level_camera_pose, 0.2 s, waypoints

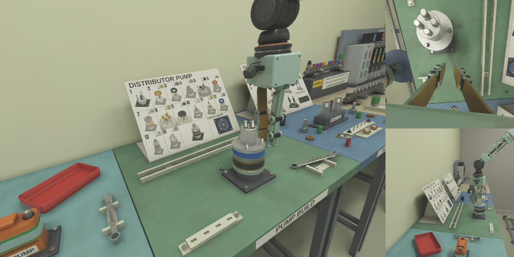R 207 261 524, 0 100 -1, -29 1 96, 30. Base. Camera 344, -3 37 93, 100 9 0
R552565381500600499471501596030 B500500500

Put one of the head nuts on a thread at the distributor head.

R552571381500600500471500596030
